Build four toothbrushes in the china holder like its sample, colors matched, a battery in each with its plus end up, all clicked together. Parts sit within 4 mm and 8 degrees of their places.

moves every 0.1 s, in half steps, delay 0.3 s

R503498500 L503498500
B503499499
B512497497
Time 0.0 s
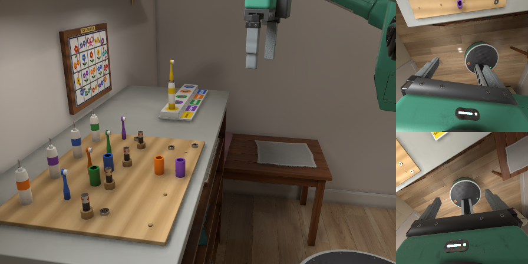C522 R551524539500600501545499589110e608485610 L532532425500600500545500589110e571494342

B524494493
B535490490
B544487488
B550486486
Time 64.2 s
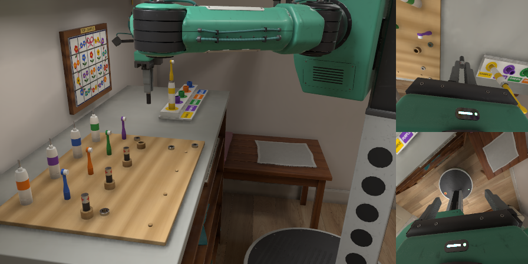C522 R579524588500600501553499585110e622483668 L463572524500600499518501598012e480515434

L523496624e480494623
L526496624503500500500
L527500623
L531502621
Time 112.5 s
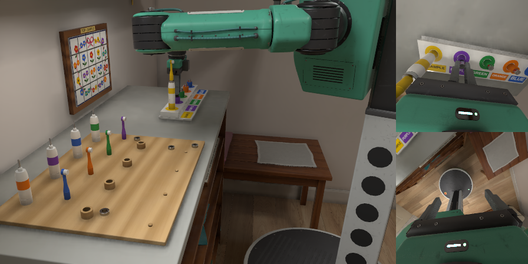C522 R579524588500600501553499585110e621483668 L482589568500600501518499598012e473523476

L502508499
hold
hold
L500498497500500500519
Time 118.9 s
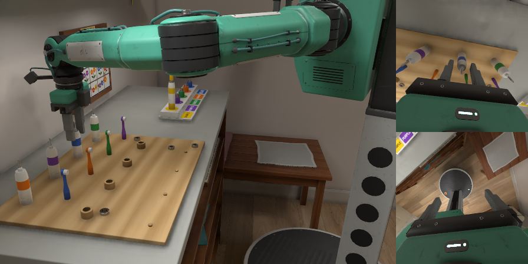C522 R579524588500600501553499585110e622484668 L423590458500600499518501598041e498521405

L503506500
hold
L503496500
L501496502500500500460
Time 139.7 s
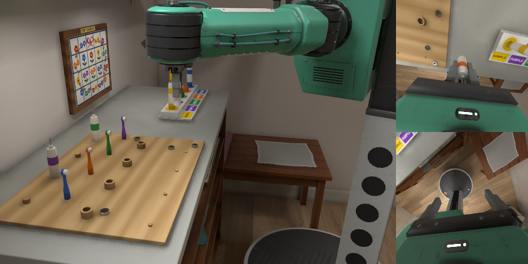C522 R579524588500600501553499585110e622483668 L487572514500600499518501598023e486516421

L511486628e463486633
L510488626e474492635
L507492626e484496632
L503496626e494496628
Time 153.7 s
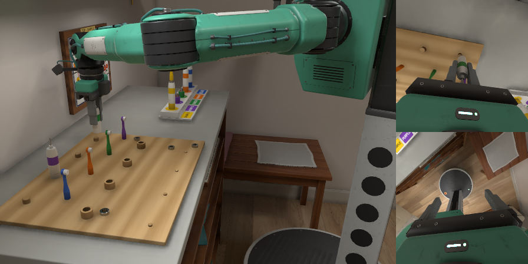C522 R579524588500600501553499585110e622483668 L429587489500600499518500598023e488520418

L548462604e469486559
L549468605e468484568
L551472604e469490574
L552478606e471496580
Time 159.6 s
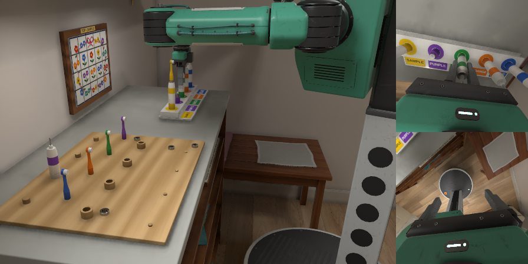C522 R579524588500600501553499585110e622482668 L485585588500600500518500598023e477521496

L502488496
hold
L502496499
hold
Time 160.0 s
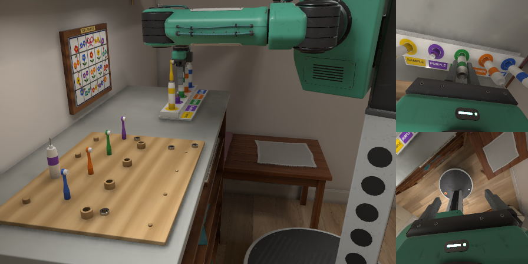C522 R579524588500600501553499585110e622482668 L485584588500600500518500598023e476521496

hold
hold
L500502497
L500506497
hold
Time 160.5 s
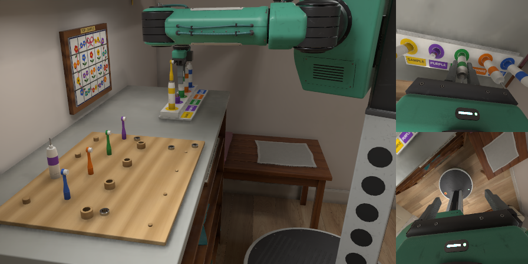C522 R579524588500600501553499585110e622482668 L485583588500600500518500598023e477521496

L502500499500500500519
hold
hold
hold
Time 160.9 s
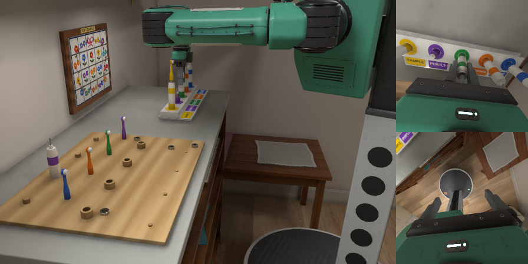C522 R579524588500600501553499585110e622482668 L485584588500600500518500598023e477521496

hold
hold
L500498497
L496492498
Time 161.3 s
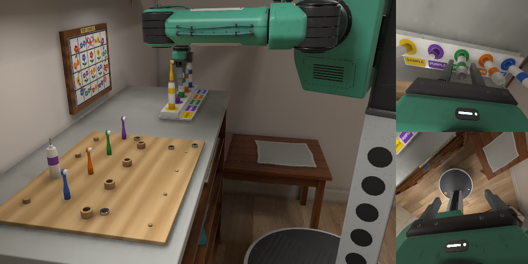C522 R579524588500600501553499585110e622482668 L485585588500600500518500598042e477521496

L489484498
L470478499
L450474499
L425470492
L409470480
L403476461e492486476
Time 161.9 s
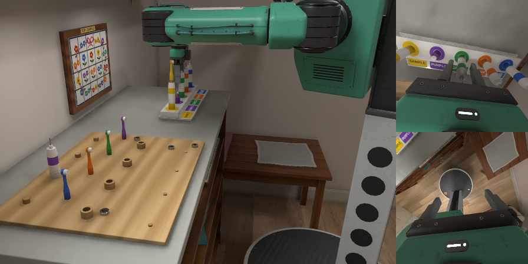C522 R579524588500600501553499585110e622482668 L480581588500600500518500598042e476520495

L407486444e492488461
L419498423e489498444
L435512406e489506427
L448524394
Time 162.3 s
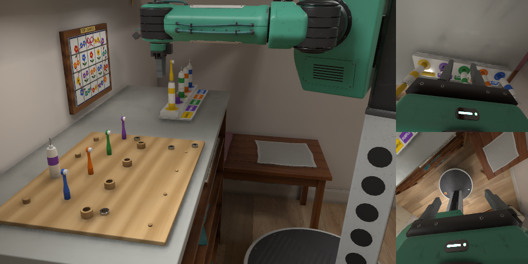C522 R579524588500600501553499585110e622483668 L460576583501600500518500598042e475517489

L459528389
L468526385
L474526386e507506404
L478524385
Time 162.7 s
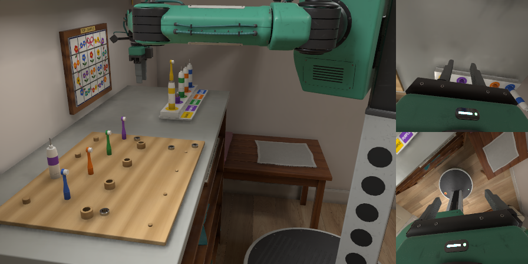C522 R579524588500600501553499585110e622483668 L446579562500600500518500598042e473519470

L479520382
L481518381
L481512381
L482506380498500501500e529498417
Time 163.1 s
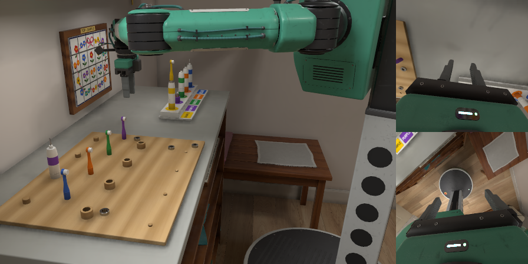C522 R579524588500600501553499585110e622483668 L440585536500600500518500598042e476521448

L483500381e533490419
L482494382
L480488384
L477480383
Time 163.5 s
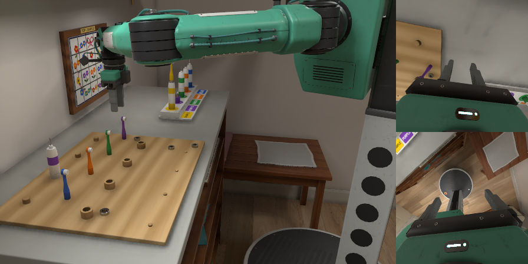C522 R579524588500600501553499585110e622483668 L436588510500600499518501598042e483520428

L477478383
L477474386e537488449
L475468387
L475464387
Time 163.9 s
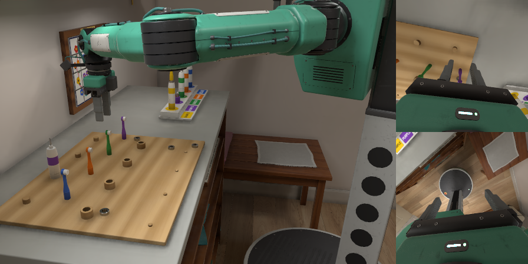C522 R579524588500600501553499585110e622483668 L431585484500600500518500598042e492520412

L475464387
L476464394
L477466400
L480472414
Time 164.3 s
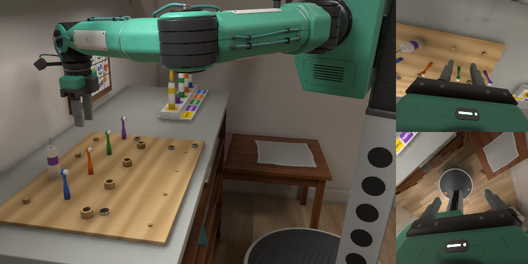C522 R579524588500600501553499585110e622483668 L425579458500600499518500598042e500518402

L483478428
L489488447
L492500461
L496510481
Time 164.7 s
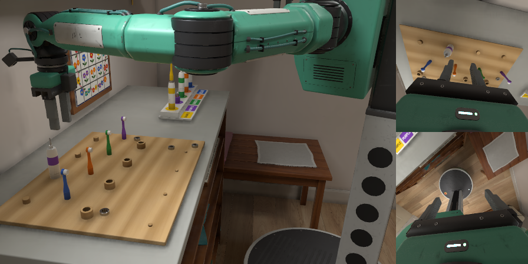C522 R579524588500600501553499585110e622483668 L420573438501600500518500598042e504517398

L501514494
L503510500
hold
hold
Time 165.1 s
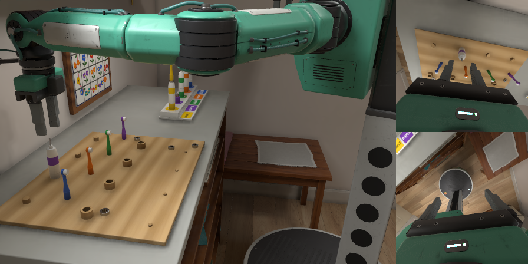C522 R579524588500600501553499585110e622483668 L418574430501600499518501598042e505517398

hold
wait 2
L505496504
hold
L504496502
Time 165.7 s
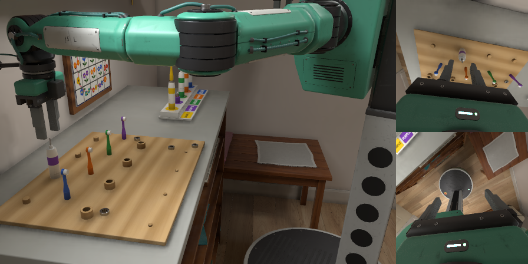C522 R579524588500600501553499585110e622483668 L418575430501600499518501598042e505517397

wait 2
L503504500
L503514500
L503530500
L503542500
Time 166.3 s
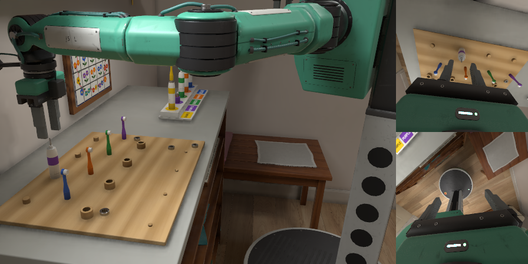C522 R579524588500600501553499585110e622483668 L418575431501600499518501598042e505518397

L503550500
L503554500
L503548500e494502505
L501538502
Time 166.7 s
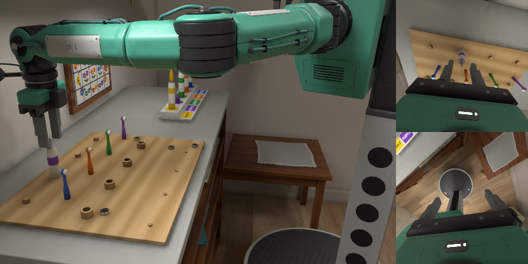C522 R579524588500600501553499585110e622483668 L418583431501600499518501598042e504519398

L501524502
L503516500
L503506500
hold
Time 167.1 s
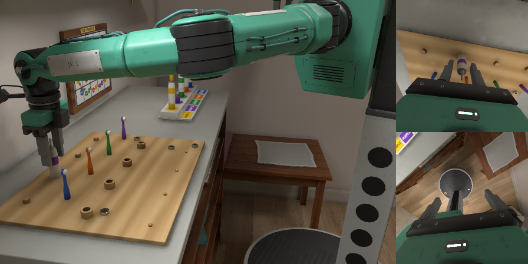C522 R579524588500600501553499585110e622483668 L418593431501600499518501598042e503520399

hold
L503496500501500502460
L503496500501500502460
L503496500500500500466
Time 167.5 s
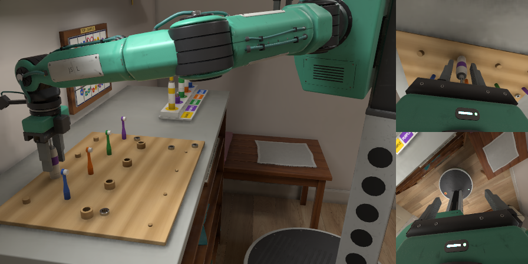C522 R579524588500600501553499585110e622483668 L418595431501600499518501598042e503520399

hold
hold
hold
L503484500
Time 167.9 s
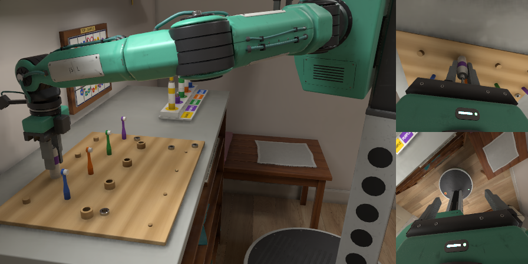C522 R579524588500600501553499585110e622483668 L418595431500600499518501598023e503520399

L504472502
L506466505
L507464513
L513464532
L523466555
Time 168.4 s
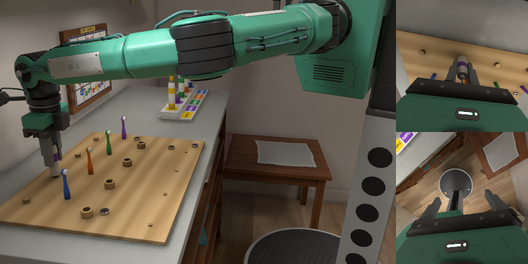C522 R579524588500600501553499585110e622483668 L418591431500600499518501598023e504519398

L532464578
L537462596
L541464611
L543468617e468492531
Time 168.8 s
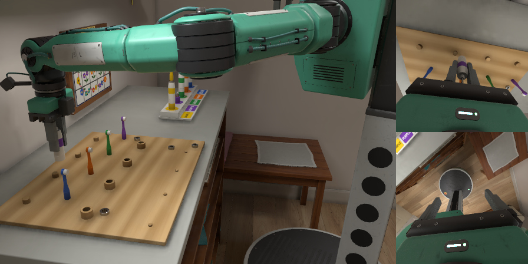C522 R579524588500600501553499585110e622483668 L421584440500600499518501598023e504518398

L539474620e463492537
L539478620e458494545
L541484621e457498553
L540486624e455498560
